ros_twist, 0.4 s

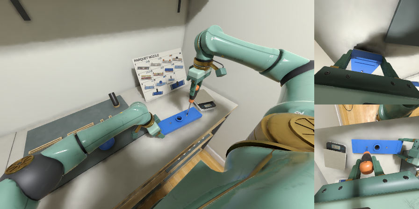R 369 -433 218, -2 -1 -100, -10 100 -1, 31. L 400 -241 27, -7 -43 -90, 99 -15 0, 79. Base. Head -37 44. Camera 154 -49 521, 57 -43 -70, -60 -80 0

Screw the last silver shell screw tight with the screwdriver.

right_twist: {linear: {x: 0.003, y: -0.002, z: 0.000}, angular: {x: 0.01, y: 0.02, z: 2.09}}
right_gripper: {position: 0.022}
left_twist: {linear: {x: 0.000, y: 0.000, z: 0.000}, angular: {x: 0.00, y: 0.00, z: 0.00}}
left_gripper: {position: 0.069}
cmd_vel: {linear: {x: 0.000, y: 0.000}, angular: {z: 0.000}}
head: {pan: 0.00, tilt: 0.00}
